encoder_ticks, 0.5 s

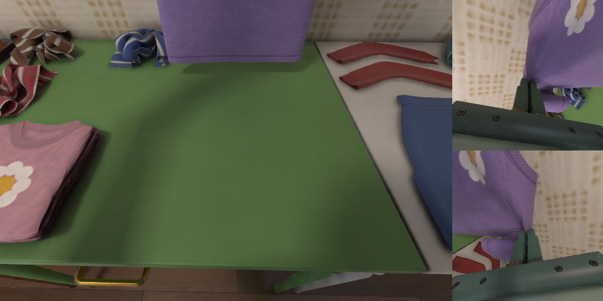R joints 150 23 -85 67 -137 92 -72, 749 -158 1205, 88 0 -47, 47 0 88, 4. L joints 147 16 -78 64 -144 96 -72, 748 112 1205, 88 -1 -47, -47 0 -88, 3. Torso joints 94. Base. Head 0 52. Camera 268 0 1112, 61 0 -79, 0 -100 0
3756,2310,1082,2811,493,3090,1227,4,3719,2234,1155,2773,405,3145,1224,3,94,0,0,2048,2049,2640

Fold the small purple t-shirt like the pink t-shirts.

3752,2333,1074,2868,485,3108,1258,3,3713,2258,1149,2830,403,3164,1248,2,94,0,0,2048,2049,2640
